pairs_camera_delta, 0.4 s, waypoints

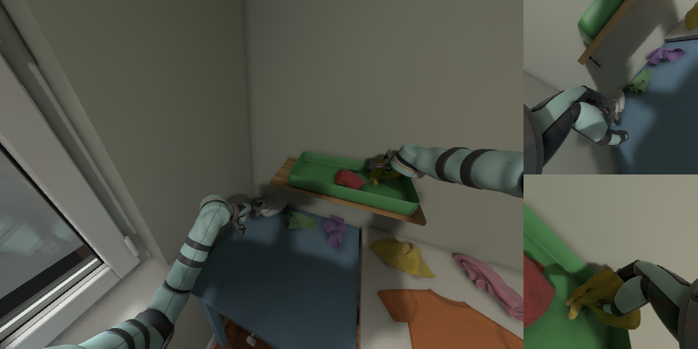R 443 -22 624, 22 54 81, 39 -81 43, 20, tips 13 23 104, 18 56 105, 3 56 105. L -51 177 646, 11 75 65, -49 61 -62, 40, tips 13 -13 104, 18 -65 105, 4 -66 105. Base. Head 17 29. Camera 1457, -2 -84 -53

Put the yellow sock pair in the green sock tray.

R: position x=-10 y=+19 z=-12 rotation rx=-3.5 ry=-1.0 rz=+1.6 grip=-1 thumb thumb_x=+0 thumb_y=+0 thumb_z=+0 index index_x=+0 index_y=+0 index_z=+0 middle middle_x=+0 middle_y=+0 middle_z=-1 | L: position x=+0 y=+0 z=+0 rotation rx=-0.1 ry=+0.0 rz=+0.0 grip=-1 thumb thumb_x=+0 thumb_y=+0 thumb_z=+0 index index_x=+0 index_y=+1 index_z=+0 middle middle_x=+0 middle_y=+0 middle_z=+0 | base forward=+0 left=+0 turn_left=+0.0
